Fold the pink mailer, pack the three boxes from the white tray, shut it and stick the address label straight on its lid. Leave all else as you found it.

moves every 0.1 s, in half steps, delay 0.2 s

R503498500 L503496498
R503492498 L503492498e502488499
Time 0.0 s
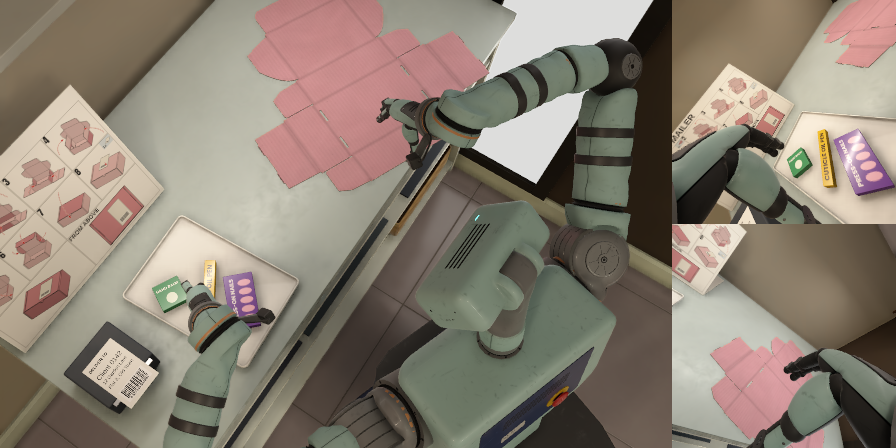C567 R538763404500600500442500581081t513490603i518589604m503590605e620728416 L456793333500600500559500419081t513510603i518411604m503410605e457767243

R505478496501500502500e502480493 L503480498e506466495
R506464495e508464487 L505464496501500502500e511442492
R506454495e508454484 L506452495e513428491
R505446496e505450484 L505444496e512422493
R503448500e504452485 L503446498e512420493
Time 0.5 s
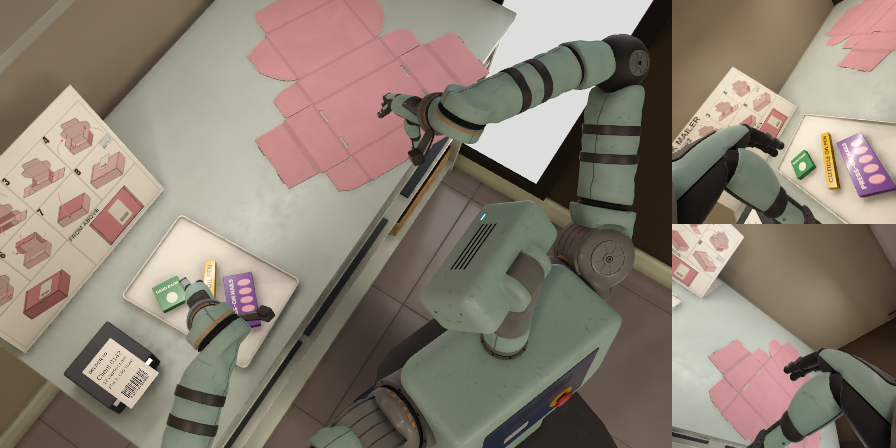C567 R538756403500600500442499581081t513490603i518589604m503590605e621721413 L457786333500600500559501419081t513510603i518411604m503410605e459757241

R503458500e503456488 L502456499e512422493
R503460500e505456489 L500460500e515420494
R503460500e505456489 L503460500e518416494
R503460500e502458489 L504458499e518416497
R503460500e503460490 L503458498e520412498
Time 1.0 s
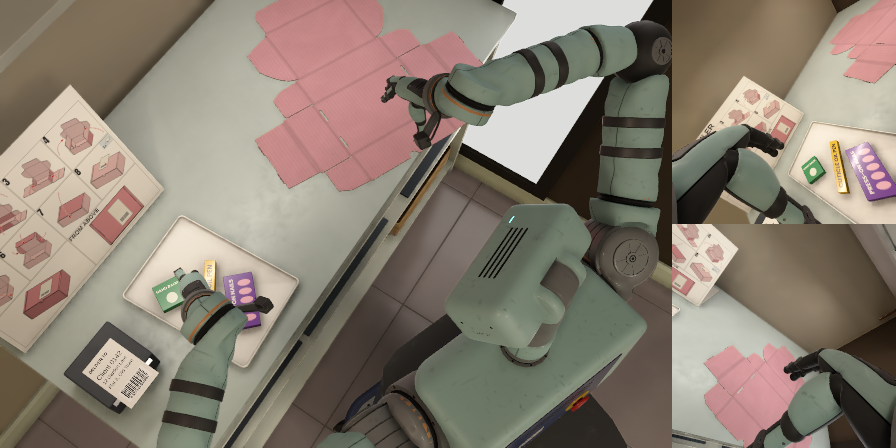C567 R538744403500600500442500581081t513490603i518589604m503590605e623708409 L457774333500600500559500419081t513510603i518411604m503410605e463735239

R503462500e503460490 L502460499e527402500
R503464500e501460492 L502462499e532396504
R501464502e501460492 L502462499e533394508
R501460502e500458490 L502458499e537392513
R503462500e501460492 L502460499e534402517
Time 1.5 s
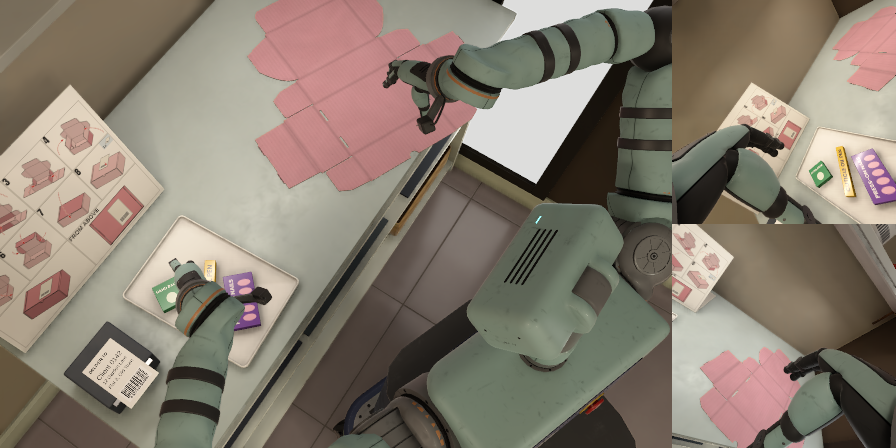C567 R538734403500600500442500581081t513490603i518589604m503590605e624696406 L457764333500600500559500419081t513510603i518411604m503410605e470709240

R503472500500500500500e501464494 L502470499e527416520
R501484502e499474498 L503484500e517438520
Re497490500 L503494500e509470516
R500500500
hold
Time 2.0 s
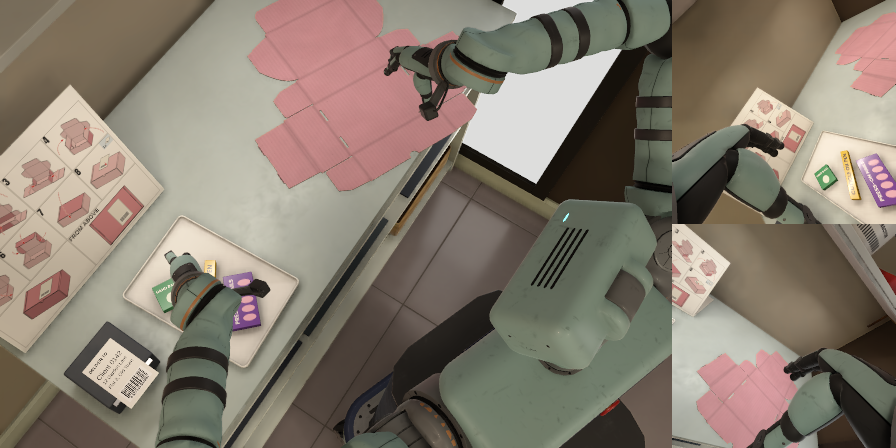C567 R538728404500600500442500581081t513490603i518589604m503590605e624688404 L457758333500600500559500419081t513510603i518411604m503410605e476689244

R502494499500500500500 L502494499500500500500
hold
R505496496
R501500494498496501500
R495506489494492502500
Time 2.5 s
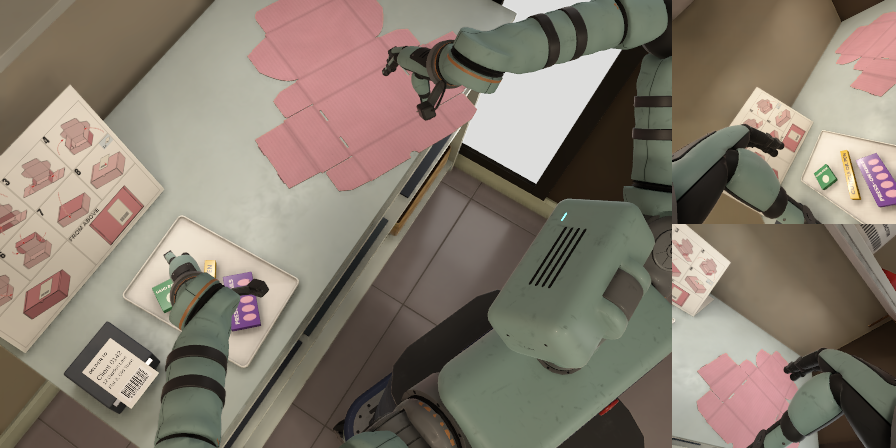C567 R538728404500600500442500581081t513490603i518589604m503590605e624688404 L456758333500600500559500419081t513510603i518411604m503410605e477689244

R487512482488486504500e496508505
R479518474483480507500e496512508
R473522465480476510500e494520512
R468524456475472513500e493526515
R464522447468470518500e494534519
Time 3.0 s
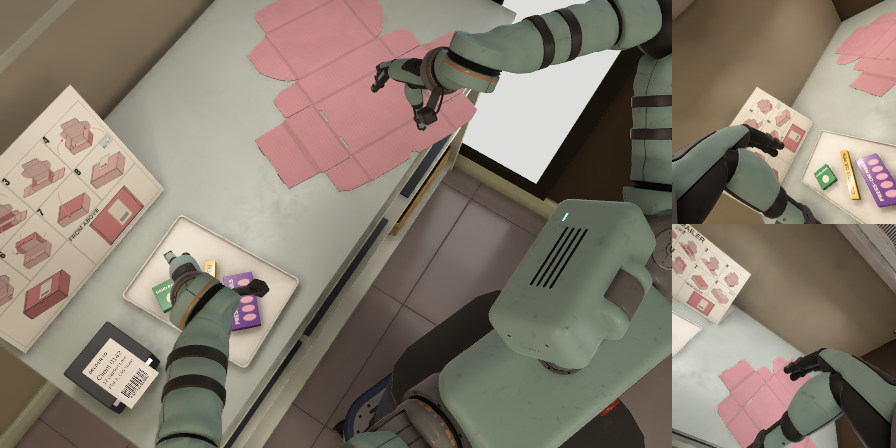C567 R532733397497599488430507571081t513490603i518589604m503590605e623691406 L456758333500600500559500419081t513510603i518411604m503410605e477689244

R463518438462468525500e494538519
R459510433456468532500e495544521
R458498432451472538500e495548521
R458480434446478544500e498552521
R460464445440486550500e498560521
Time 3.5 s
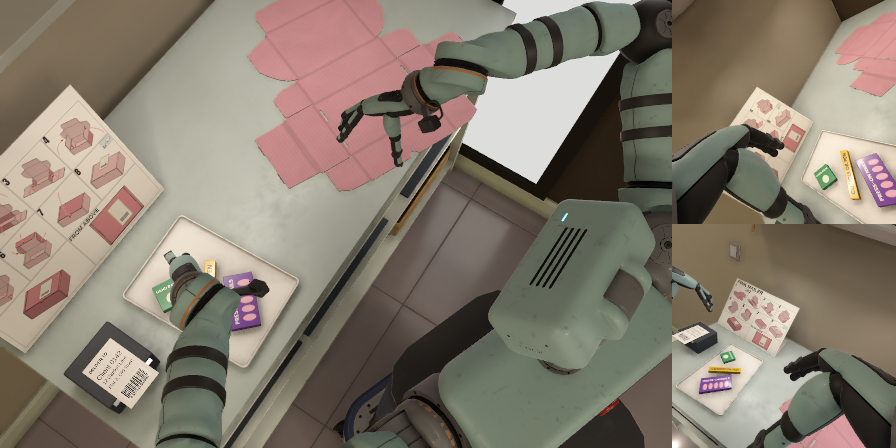C567 R520737379482585450411507545081t513490603i518589604m503590605e621701411 L456758333500600500559500419081t513510603i518411604m503410605e477689244

R461450464435496554500e500564520
R463438490433506558500e501568519
R468432521430518560500e502570516
R476432552425532557500e502578513
R483434579406542548500e495592511
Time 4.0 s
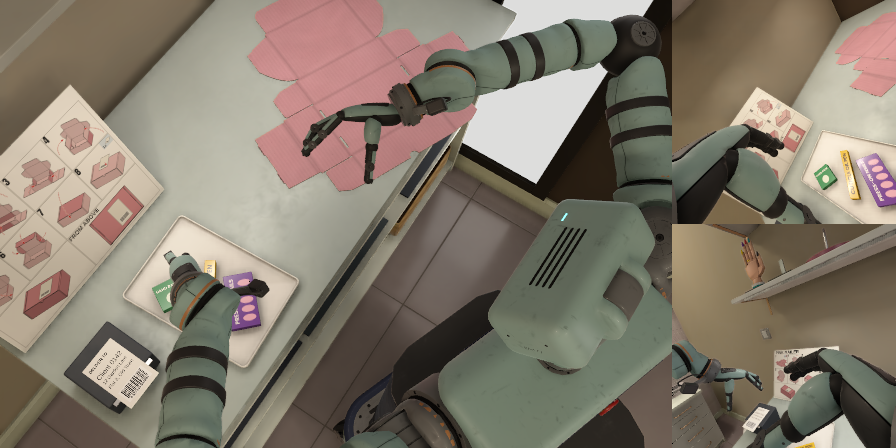C567 R509724371456535417410488543081t513490603i518589604m503590605e620714415 L456758333500600500559500419081t513510603i518411604m503410605e476690244

R491434593368538543500e482612506
R505444610329524539500e465636493
R524476628307510543500e463646480
R544528646304508550500e467648465
R560582652309512553500e475646449
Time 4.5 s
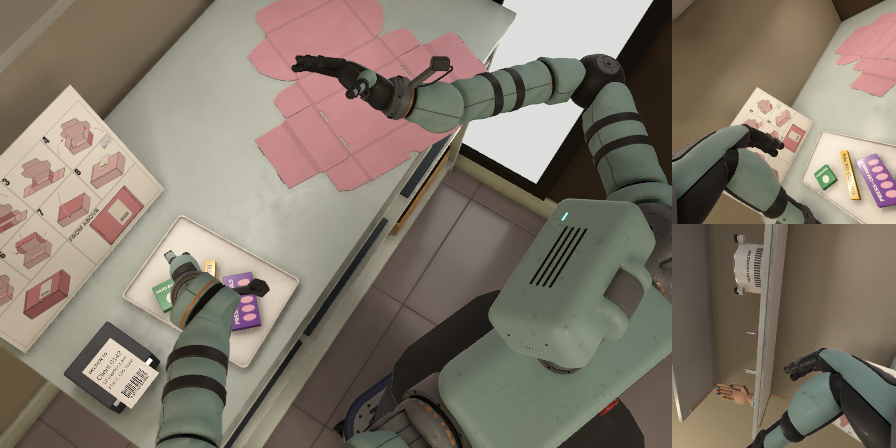C567 R507704402443421478426537556081t513490603i518589604m503590605e616747416 L456758333500600500559500419081t513510603i518411604m503410605e477689244

R573630642316518556500e483638436
R584666617329528557500e489628427
R591684582342536555500e494614420
R592682552357540554500e499596420
R589668527375544553500e503580422
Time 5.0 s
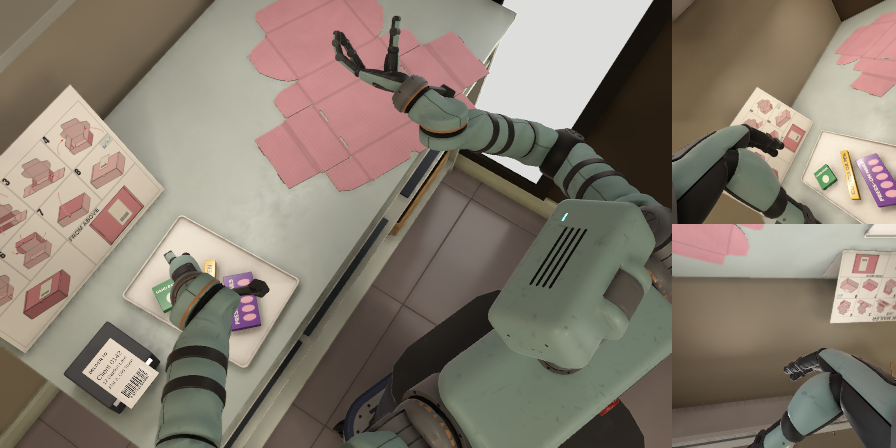C567 R528743440488478597406534496081t513490603i518589604m503590605e614782399 L456758333500600500559500419081t513510603i518411604m503410605e476690244

R584652511390548549500e503566426
R579632497403548543500e504552433
R571616486416546538500e506542439
R562598480429544531500e505534445
R554580479442540525500e503526453
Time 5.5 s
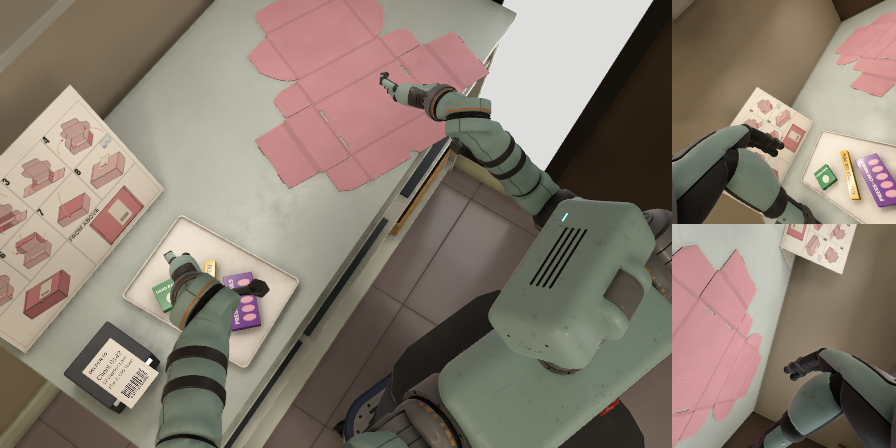C567 R550786441514571569403496523081t513490603i518589604m503590605e616800380 L456758333500600500559500419081t513510603i518411604m503410605e476689244

R545564480454534518500e503520463
R536548481465526513500e502516472
R526532484476518508500e500510480
R514514492488512504500e499504488
R508502497
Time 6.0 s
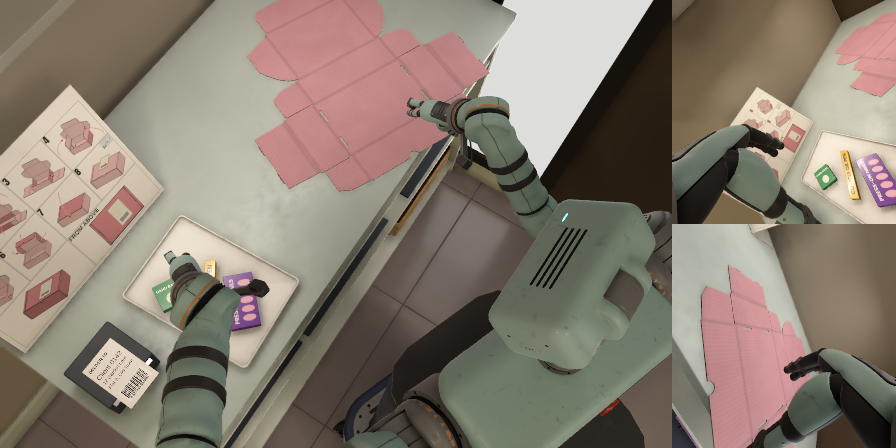C567 R560803435514594532414496550081t513490603i518589604m503590605e617805371 L456758333500600500559500419081t513510603i518411604m503410605e477690244

R503498498498500501500
R502498499
R500498500500500500500
hold
L500496500
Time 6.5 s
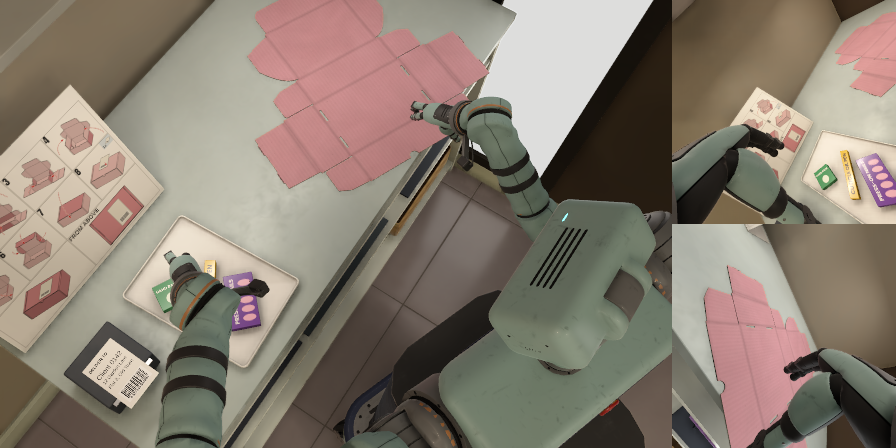C567 R561805434514595528416497553081t513490603i518589604m503590605e617805369 L456758333500600500559500419081t513510603i518411604m503410605e477689244

L493492500504500499500
L483488500510500500500
L472486498513498501500e482536476
L462486498516498501500e477550472
L454488501520498500500e473564470
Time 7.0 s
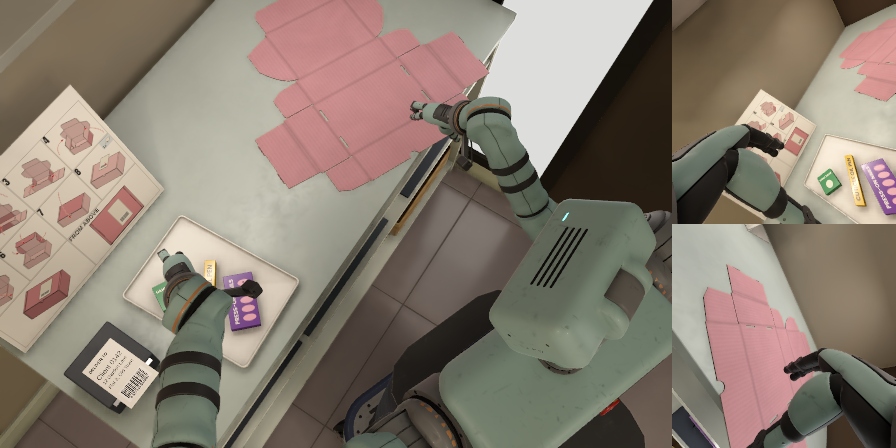C567 R561805435514595528416497553081t513490603i518589604m503590605e617805369 L452756334500600506559505419081t513510603i518411604m503410605e474694241

L448492503523496501500
L444500504523496501500
L444510508524498500500e466614483
L448524517526498499500e463642492
Re498498501 L455540530525500497500e469642515
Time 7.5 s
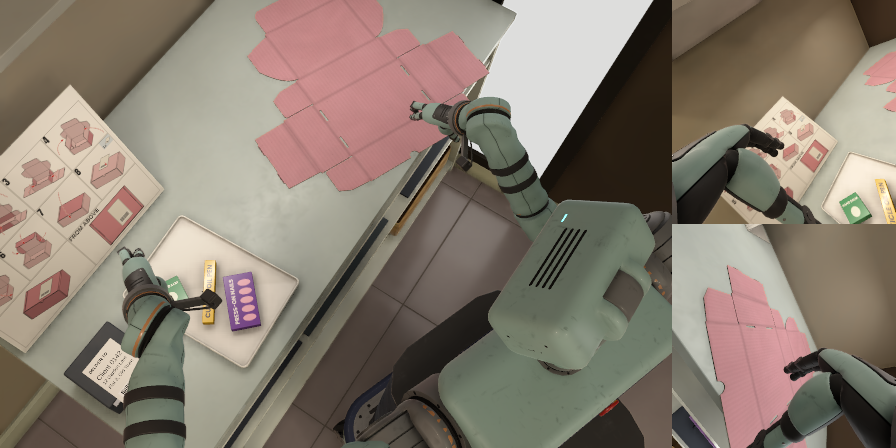C567 R561805434514595528416497553081t513490603i518589604m503590605e617805369 L437756336500596527561521424081t513510603i518411604m503410605e466717233

L467552546521502495500e476642535
L484564566520504493500e483644559
R506498501 L505572590517508493500e493640579
L531574611514512495500e505634603
L555574628510516497500e518624620
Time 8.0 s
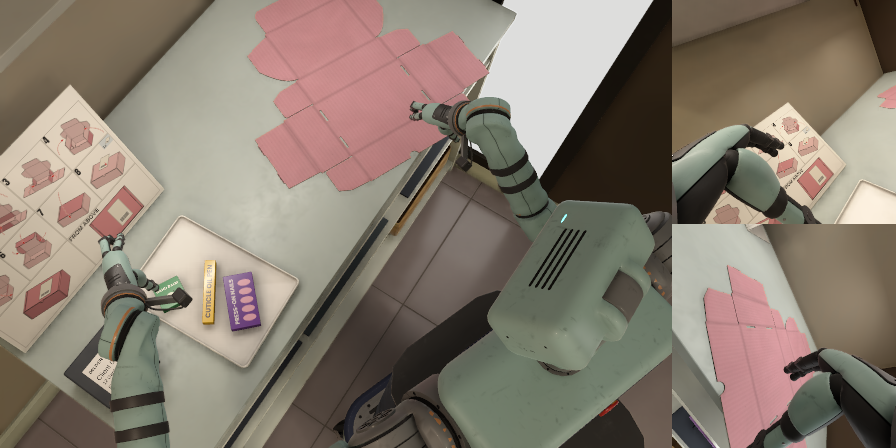C567 R561805434514595528416497553081t513490603i518589604m503590605e617805369 L430772352508589545560531427081t513510603i518411604m503410605e460755245

L567572634502520506500e531606633
L574572634492522516500e544586643
L587568632483526524500e556566647
L601562627478530531500e567546644
L611552617476532535500e574528637
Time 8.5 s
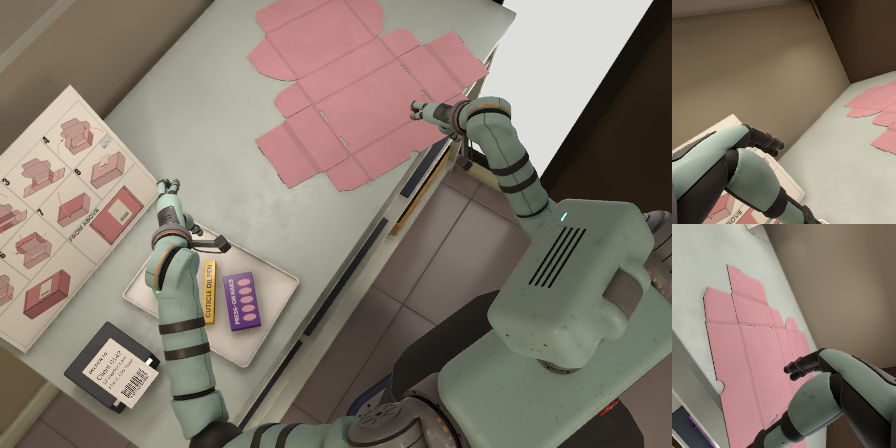C567 R561805435514595528416497554081t513490603i518589604m503590605e617805369 L448793388510591540541533415081t513510603i518411604m503410605e470782282

L619540604474534536500e577514624
L623528589474534536500e579502610
L621518573476534535500e579492596
L614506559479532532500e572486579
L603500544484530529500e564486562
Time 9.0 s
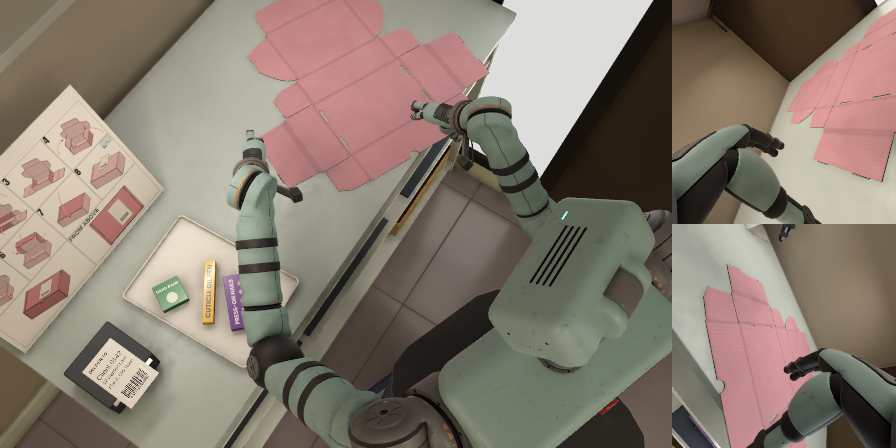C567 R562805435514595528416497554081t513490603i518589604m503590605e617805369 L476804413491598519507519402081t513510603i518411604m503410605e487785309

L584498531488524524500e554486547
L564494520490518517500e542486534
L543494511493512510500e526490523
L521496505496508505500e514494512
hold
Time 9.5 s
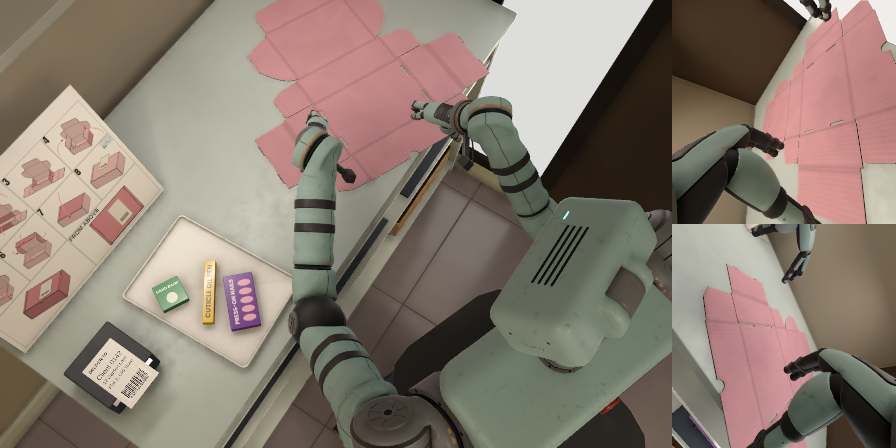C567 R562805435514595528416497553081t513490603i518589604m503590605e617805369 L499805423472595510481504402081t513510603i518411604m503410605e503782325

L500496497
hold
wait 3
L499494496
L501492494
hold
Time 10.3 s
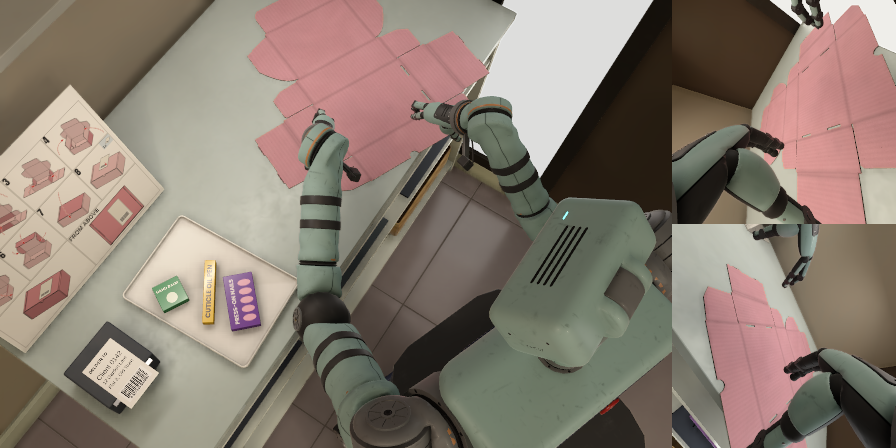C567 R562805435514595528416497553081t513490603i518589604m503590605e617805369 L500805424471595509478503402081t513510603i518411604m503410605e505781326

hold
hold
E488504
E465512
E440520
E430523
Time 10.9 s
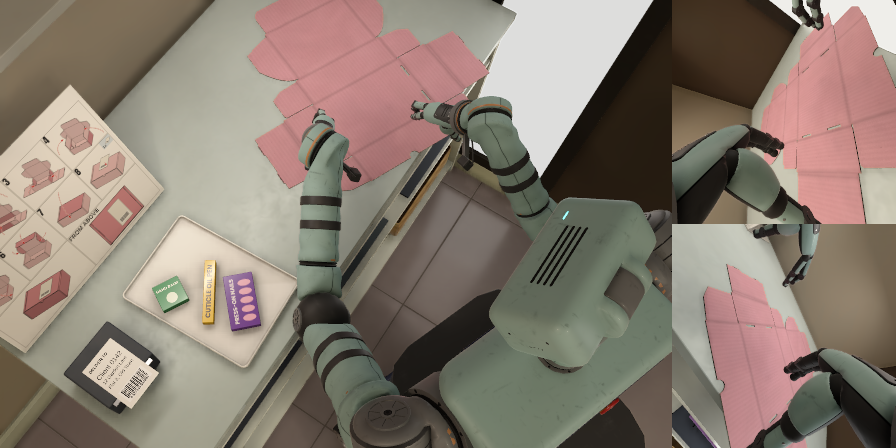C567 R562805435514595528416497553081t513490603i518589604m503590605e617805369 L500804423471595509478503402081t513510603i518411604m503410605e505782326

E442519
hold
hold
hold
hold
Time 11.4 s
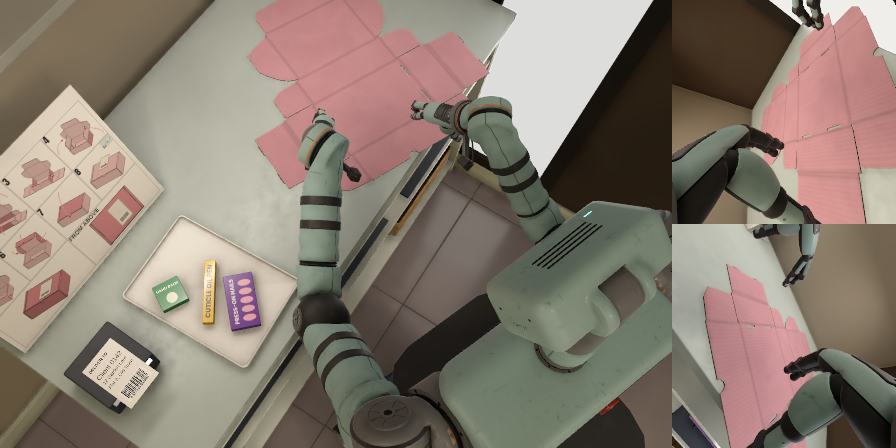C567 R562805435514595528416497553081t513490603i518589604m503590605e617805369 L501804423471595509478503402081t513510603i518411604m503410605e505782326

hold
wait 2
B500497502
B502490507
L501498498 B505479514
R505500504 B507468521
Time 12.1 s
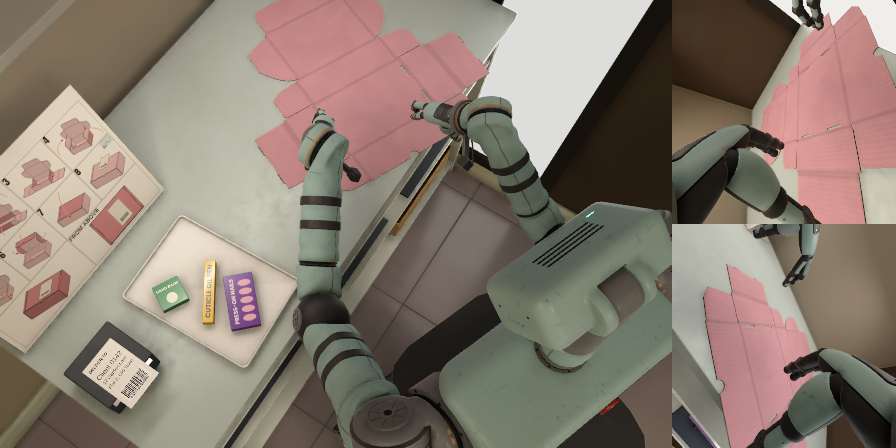C567 R561805435514595528415497553081t513490603i518589604m503590605e618805371 L500804423471595510479503402081t513510603i518411604m503410605e506782327

B509458527
B511450533
B512444537
B513440540
B514437542
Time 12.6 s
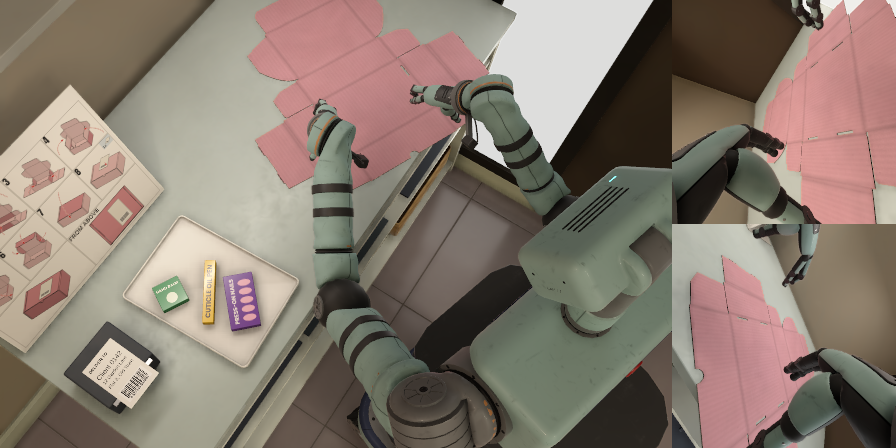C567 R562805447511595529411497546081t513490603i518589604m503590605e624805387 L502804430470595507487503401081t513510603i518411604m503410605e516781334

B515436543
B515438541
B514441539
B512447536
B510454531
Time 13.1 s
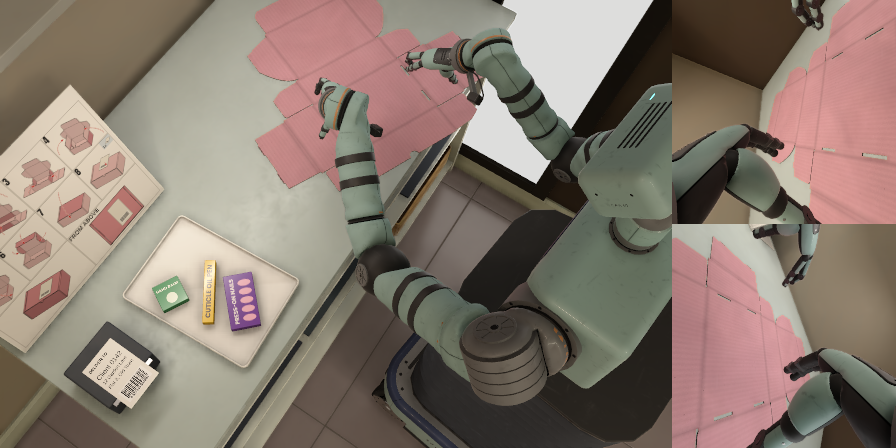C567 R561805469506595530405496531081t513490603i518589604m503590605e631805419 L505804443469595502503503400081t513510603i518411604m503410605e532782350

B508462525
B505472518
B503483511
hold
hold
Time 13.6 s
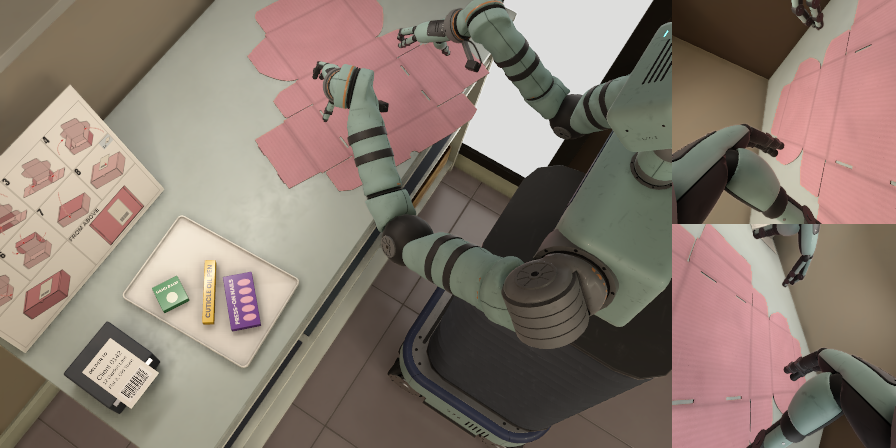C567 R558805484503595530402497521081t513490603i518589604m503590605e633805442 L505805452469595498514503401081t513510603i518411604m503410605e543782362

R498500494 L500500493 B500500500
R502524496e532500520 L502526496e490498492
R508554502e550504522 L508554502e480500480
R510574501e549508506 L510574501e476500475
R507580496 L507580496e485502481
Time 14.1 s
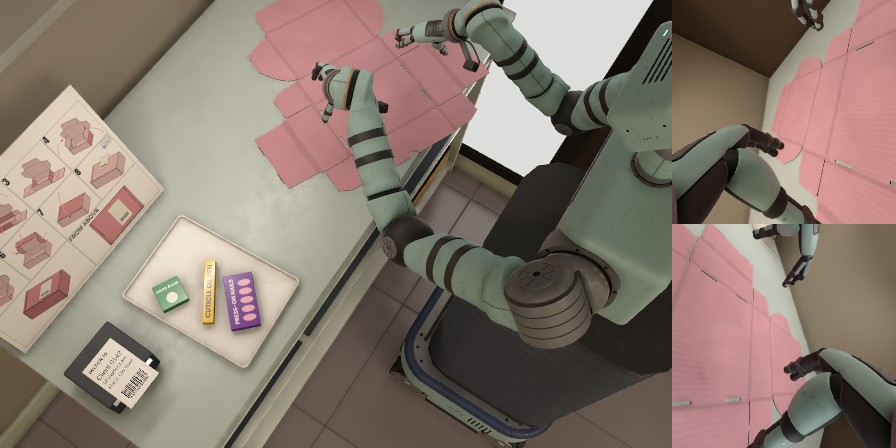C567 R558809484503595531402497520081t513490603i518589604m503590605e639806446 L505809452469595498515503401081t513510603i518411604m503410605e541782361

R505568492 L502568492503500501500e499506491
R503552493 L502554492e508508497
R502536496 L502538496e507504503
R501526497 L502526499
R502518499 L502518499
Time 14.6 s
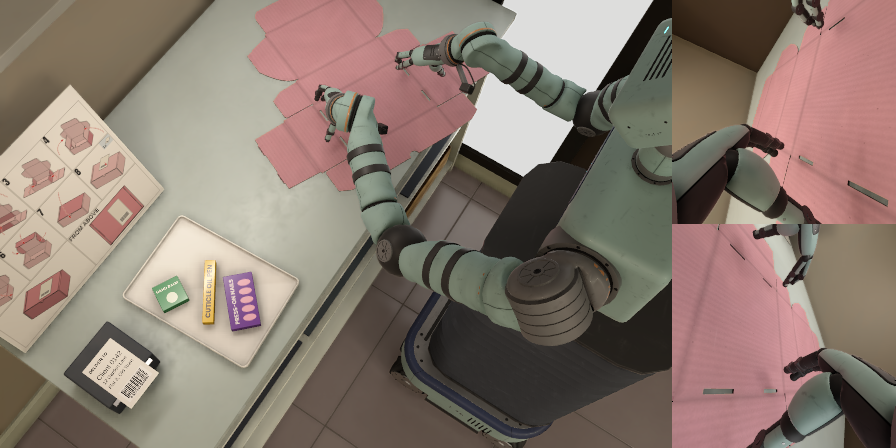C567 R559828484503595531402497520081t513490603i518589604m503590605e647807444 L506828451469595499515504401081t513510603i518411604m503410605e541784358

R502510499 L502512499
R501504497
hold
hold
hold
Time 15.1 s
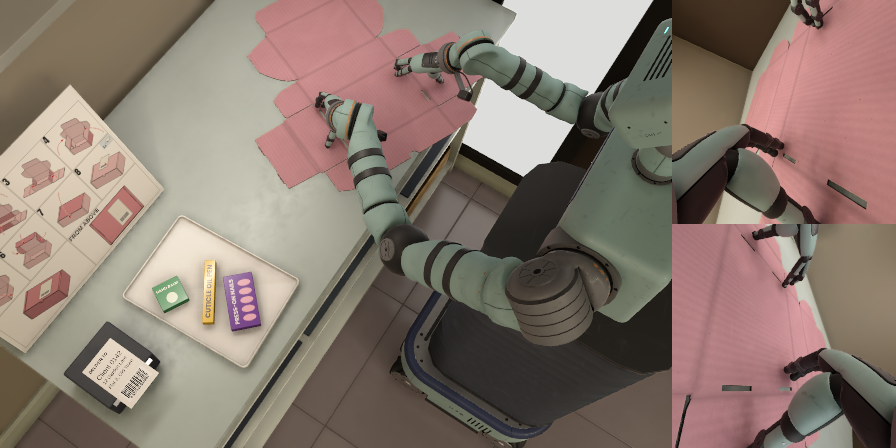C567 R559832484503595531402497520081t512490603i518589604m503590605e648808444 L506832452469595499515504401081t512511603i518411604m503410605e541784359

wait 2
R501494497
Rt501500500
Lt501500500
R502496499
hold
L501498497
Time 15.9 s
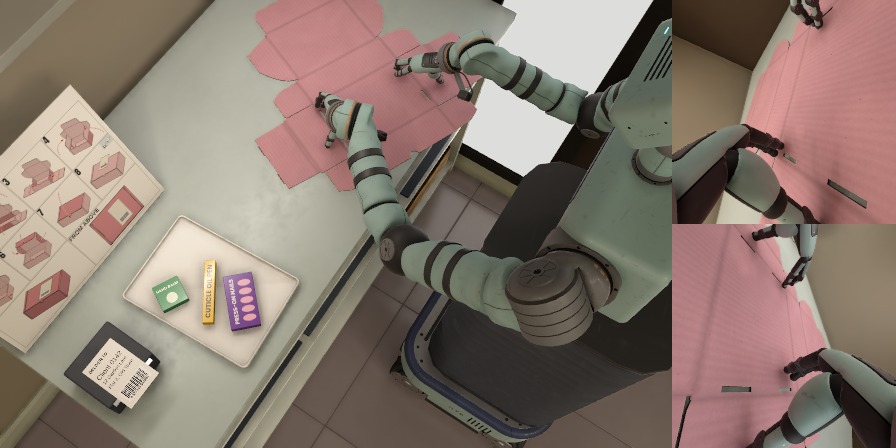C567 R559831484503595531402497520081t513490603i518589604m503590605e648808444 L506832452469595499515504401081t513511603i518411604m503410605e541784359

R501500497 L501500494500498500500
R500502493502498499500 L502502489
R497502485502494499500 L504502473500494500500
R493500478500490500500 L505502456502490499500
R490498471500486500500 L506502443502486499500
R488498463501484502500t501500500 L505502435500484500500e494528439
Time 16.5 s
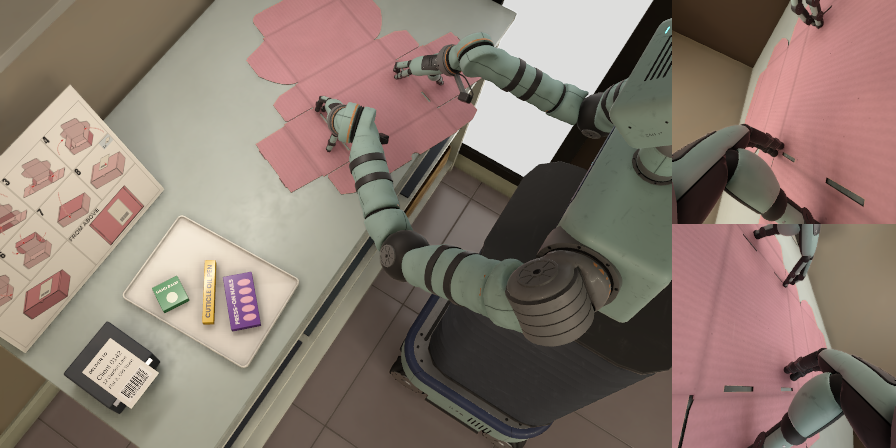C567 R559832482503595531401497517081t512489603i518589604m503590605e648808444 L507832448469595498518503402081t512510603i518411604m503410605e542786356

R486498461501484502500 L507502431500482500500e493524438
R486498461500482500500 L510502431500482500500e509530441
R486498464498482501500t501501500 L511502436500484500500t502501500e526536452
R488498467498484501500 L509502441500484500500
R489500469500486500500 L510502443500484500500
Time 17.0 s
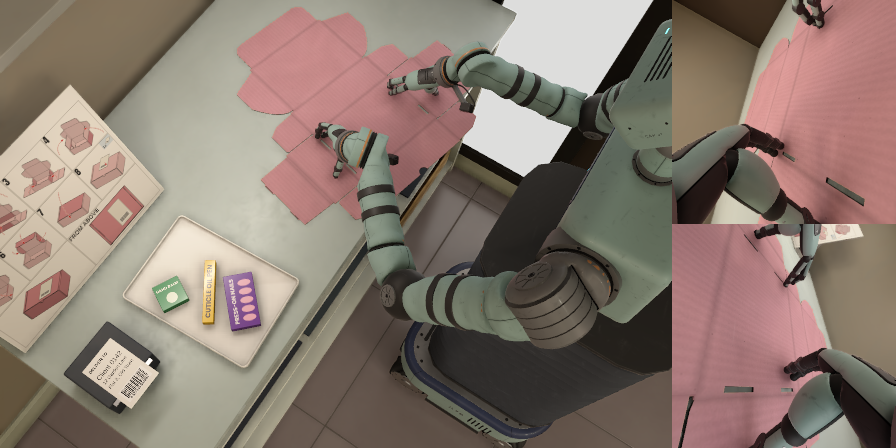C567 R554832472497595531400497500081t512489603i518589604m503590605e648808443 L509832430470595492534503406081t512510603i518411604m503410605e544796339

R486500468500484500500t502501501 L510502443501484502500
R485498467498484501500 L510502443501484502500
R485498467498484501500t502502500 L512502445500484500500
R487498470500486500500t502502500 L511502447502484499500
R487500473501486502500 L510502453502486499500t502500500
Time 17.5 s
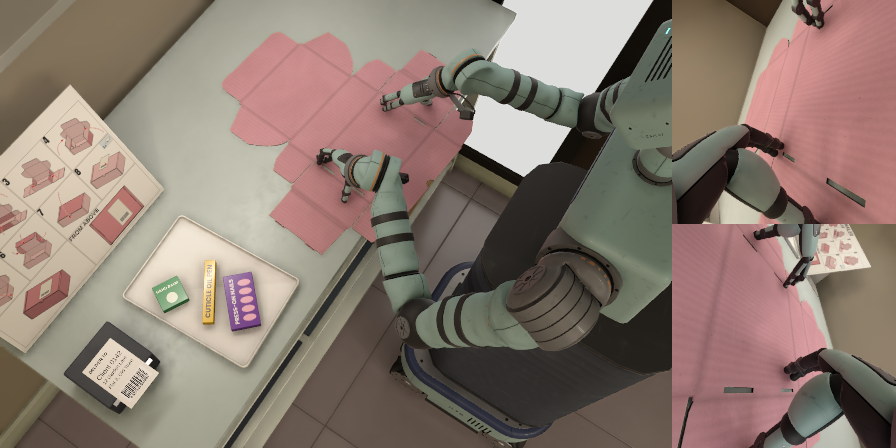C567 R551832463493595530401497485081t512489603i518589604m503590605e646808444 L511832415471595488548503412081t512511603i518411604m503410605e551802329

R490500478501488502500t502503501 L509502463500490500500
R495500484498492501500t503504501 L506502472499492503500
R496500491t503505502 L503502483
R498500497t503506502 Lt502499500
Rt503507502
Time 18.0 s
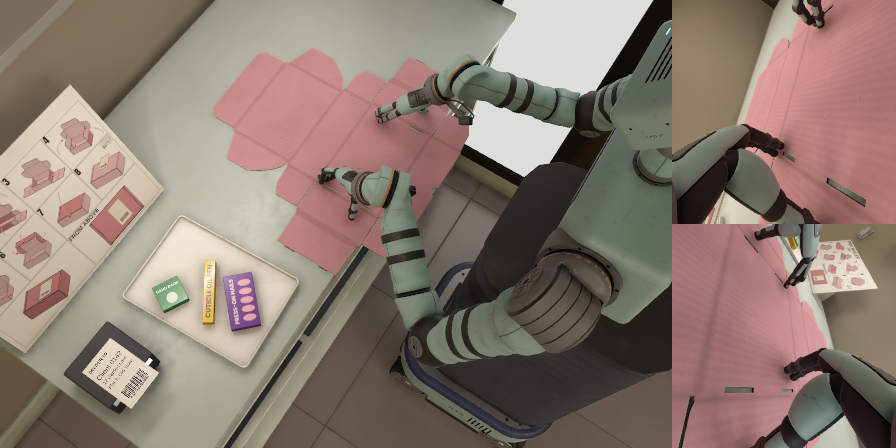C567 R548832458490595530403497477081t512489602i518589604m503590605e645807444 L513832407472595486555503417081t512511603i518411604m503410605e556805323

Rt504508502
hold
Rt504507501 Lt503498500
Rt504505501 Lt503497500
Rt504503500 Lt504497501
Lt503496501
Lt503495501
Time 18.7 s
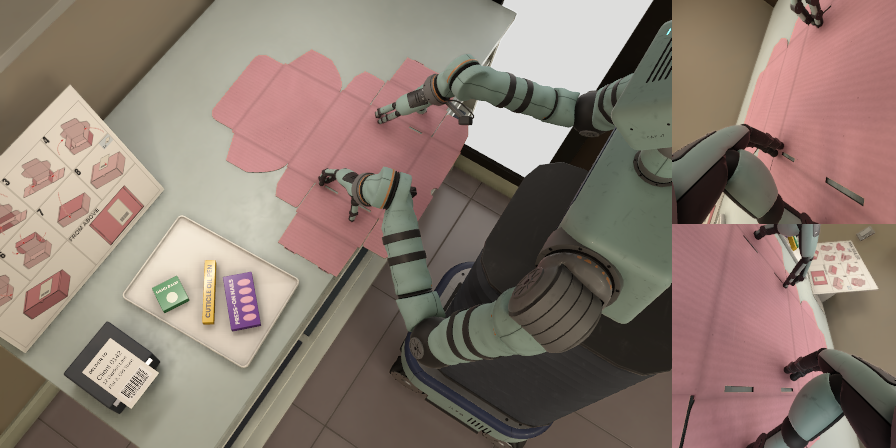C567 R548832458490595530403497476081t512491603i518589604m503590605e644807445 L513832406472595485555503417081t512511602i518411604m503410605e556805323

Lt505494502
Lt505494501
hold
hold
Lt505496501
Rt505503501
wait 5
Rt505503500
hold
hold
hold
Rt505502501 Lt505496500
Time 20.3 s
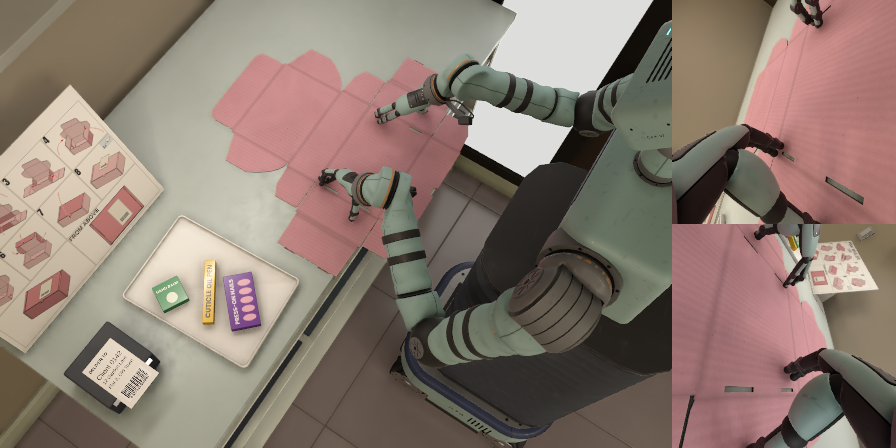C567 R548832458490595530403497476081t513491602i518589604m503590605e644807445 L513832406472595485555503417081t513510602i518411604m503410605e555805323

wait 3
Lt505497501
hold
hold
B495501497
B485504491
B477507486
Lt507498500 B477507486
Rt507501500 Lt508498500 B486504492
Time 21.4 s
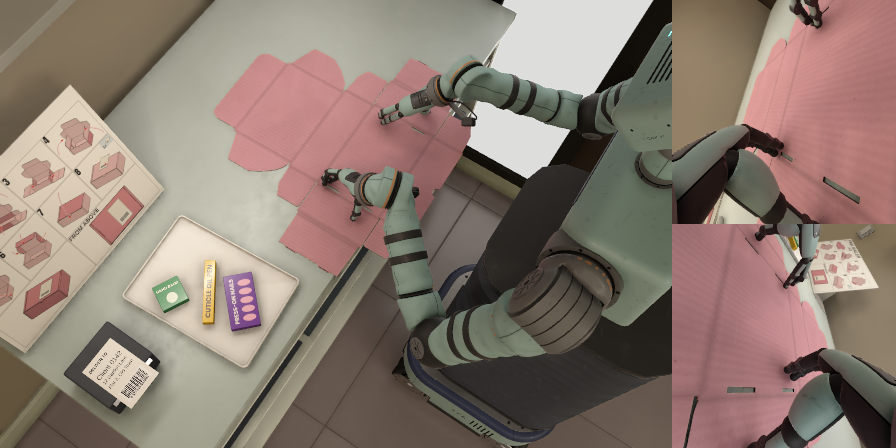C567 R553832456492595530402498479081t512493603i518589604m503590605e650807440 L517832405472595485553502415081t511508602i517410604m503410605e558805321

Lt507499500
Rt499498501
R493506510t497498500 Lt503500500
R499504506500500500500t495500500
Rt495502500 L500504497503500500500t501496501
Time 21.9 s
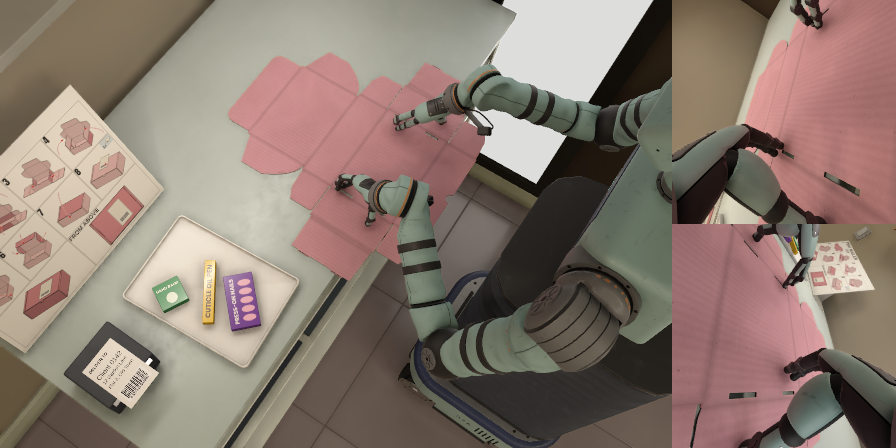C567 R558832453491595530402497480081t518489603i518589604m503590605e653807436 L521832403472595486552503415081t516510602i518411604m503410605e560805319

Rt495503500 Lt500496501
Rt495503500
R501502502t496504501 Lt499497500
Rt498504501 Lt499497500
R500498500500500500500t499505501 L500498500500500500500t498497500
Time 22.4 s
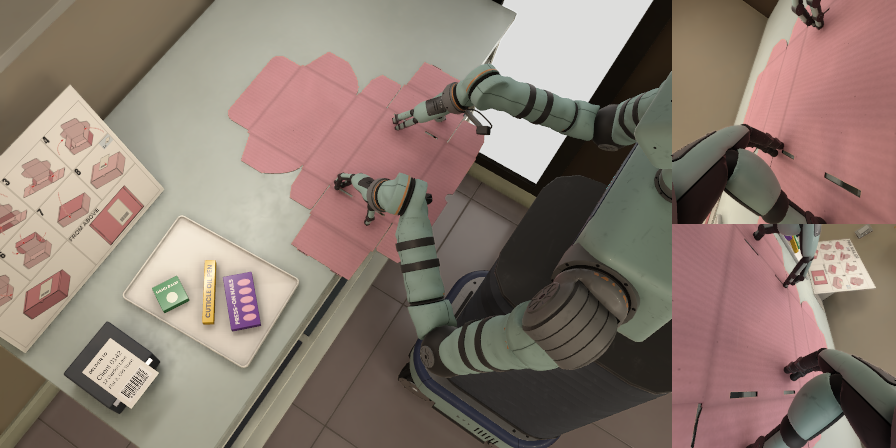C567 R558832454491595530402497481081t512491602i518589604m503590605e653807437 L521832404473595486552502415081t516509602i518411604m503410605e560805319

Rt500506501
Lt498500501
Rt501503500 Lt498502501
Rt502501500
hold
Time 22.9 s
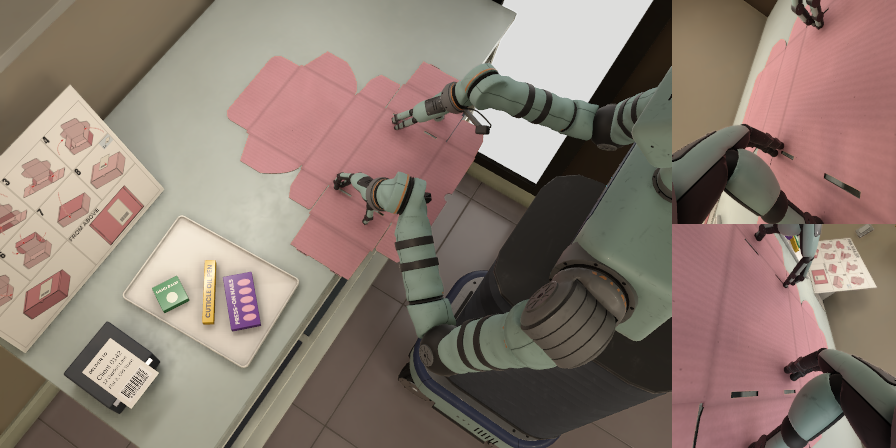C567 R558832454492595530402498481081t511494603i518589604m503590605e653807437 L521832404473595485552502415081t513508603i518411604m503410605e560805320

Lt500501500
Rt503500500
Lt500501500
Rt504500500 Lt500501500
hold
hold
Rt504500500
hold
Rt505500501
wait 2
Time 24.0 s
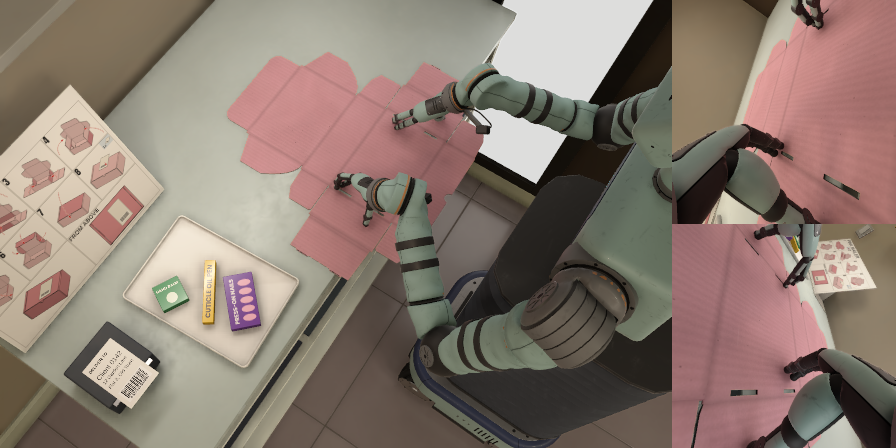C567 R558832454492595530402498480081t513493603i518589604m503590605e653807437 L521832404473595486552502415081t512510603i518411604m503410605e560805319

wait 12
Rt504501500
Le520508508
Le546516519
Rt503501500 Le557518525
Le555514525
